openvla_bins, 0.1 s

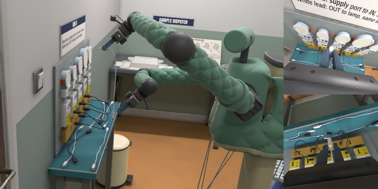R -117 84 1802, -76 60 25, -5 32 -95, 19. L -187 -238 1696, -76 60 25, 6 -32 95, 12. Base. Camera 1591, 8 -94 -33

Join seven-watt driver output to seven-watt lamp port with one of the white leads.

128 130 130 127 127 128 98 128 128 128 128 128 128 0 128 128 128
